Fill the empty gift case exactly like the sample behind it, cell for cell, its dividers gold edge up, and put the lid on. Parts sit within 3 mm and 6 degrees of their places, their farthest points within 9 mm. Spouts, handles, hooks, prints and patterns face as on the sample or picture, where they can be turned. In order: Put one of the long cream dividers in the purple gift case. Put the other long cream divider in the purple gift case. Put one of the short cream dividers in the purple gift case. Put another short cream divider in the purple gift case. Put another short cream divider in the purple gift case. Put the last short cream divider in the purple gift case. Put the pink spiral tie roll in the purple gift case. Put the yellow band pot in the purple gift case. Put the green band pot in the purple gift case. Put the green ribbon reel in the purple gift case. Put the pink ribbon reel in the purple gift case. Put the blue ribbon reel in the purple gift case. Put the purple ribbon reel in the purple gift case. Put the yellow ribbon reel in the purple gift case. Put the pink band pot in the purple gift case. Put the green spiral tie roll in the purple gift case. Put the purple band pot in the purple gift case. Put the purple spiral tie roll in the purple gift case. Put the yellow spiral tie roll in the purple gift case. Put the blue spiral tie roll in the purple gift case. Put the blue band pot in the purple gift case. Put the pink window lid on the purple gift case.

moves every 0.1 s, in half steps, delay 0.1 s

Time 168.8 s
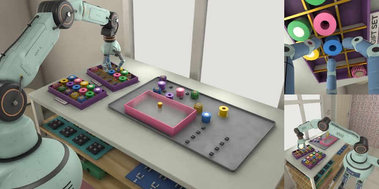C531 R464670596500600499401500511044t500470647i525515647m474515647e425581524

R548486459500524500500
R561494448500532500500
R566496445500534500500
R566498443500536500500
R568500441500536500500
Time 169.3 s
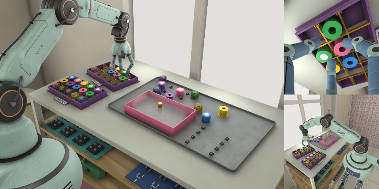C531 R478668584500600500406500535044t500470647i525515647m474515647e431576519

R566500441500536500500
R566500441498536500500
R566500443498536500500
R568502443500534500500
R568500441500534500500
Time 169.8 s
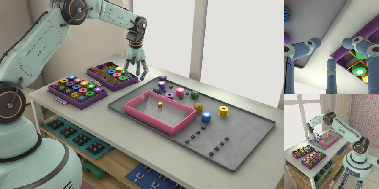C531 R496668568500600500424500565044t500470647i525515647m474515647e440573512

R569500440500536500500
R568500441500536500500
R568500441498536500500
R566500441498536500500
R566500443500536500500
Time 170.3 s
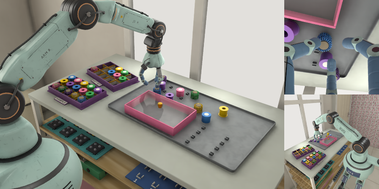C531 R515668552499600500449500586044t500470647i525515647m474515647e450574504

R564502445500534498500
R556502451500528498500
R544500461500520500500
R528500476500510500500
R515500487498504500500
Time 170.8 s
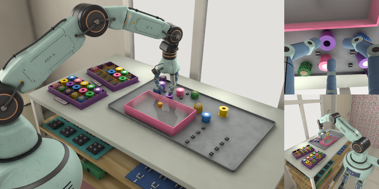C531 R529668539499600500473499596044t500470647i525515647m474515647e459578497

hold
R500500500500500500500
hold
R500500500
R500504500
R500508500
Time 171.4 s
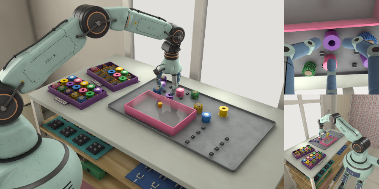C531 R531668538500600500474500597044t500470647i525515647m474515647e460579496

R500516500
R500526500
R500526502
R500520502
R500512500
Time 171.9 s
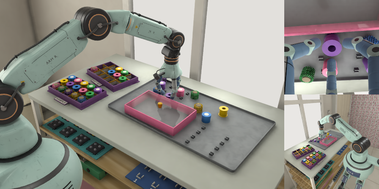C531 R531673539499600500474500597044t500470647i525515647m474515647e461581497

hold
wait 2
Rt500506500i496497500m506497499
hold
Rt500506500i496497500
Rt500506500i496498500m504497500
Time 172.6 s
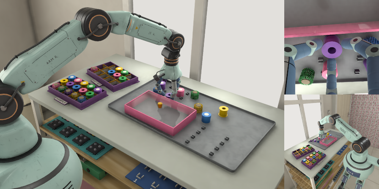C531 R531675538500600500474500597036t500475647i523513647m477513647e461581497

Rt500501500i499500500m500499500
Rt500502499i497498499m503498499
R500496500
R500486500m503499499
R495470503500502500500
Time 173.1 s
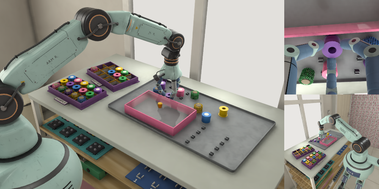C531 R531674538499600500474500597033t500477647i522513647m479512647e461581497

R490456508
R474452523500504500500
R453458545500508500500
R436472559500510500500
R426486567500510500500
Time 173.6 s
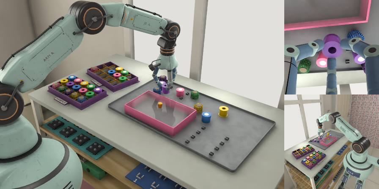C531 R525664544500600500478500597033t500477647i522512647m479512647e456575499

R424496567500510502500
R423500571500510502500
R423502571500510500500
R423500569500510500500
R421498570500510500500
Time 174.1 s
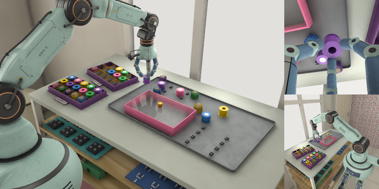C531 R502662564500600500488500599033t500477647i522512647m479512647e442572509

R423500569500510500500
R423500569502510502500
R423500569502510502500
R423500569500510500500
R421500570500510500500
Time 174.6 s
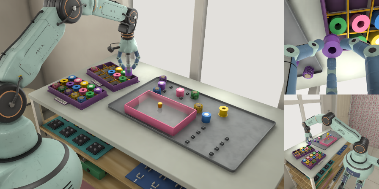C531 R483662581500600500497500600033t500477647i522512647m479512647e433573516

R423502569500510502500
R426502567502510502500
R431504560502508500500
R442502551500506500500
R456504539500504500500
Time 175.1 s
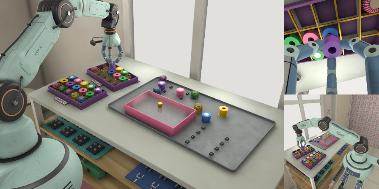C531 R462662600500600500506500600033t500477647i522512647m479512647e424581525

R472506526
R487504511502502500500
R495500503
hold
R500500500
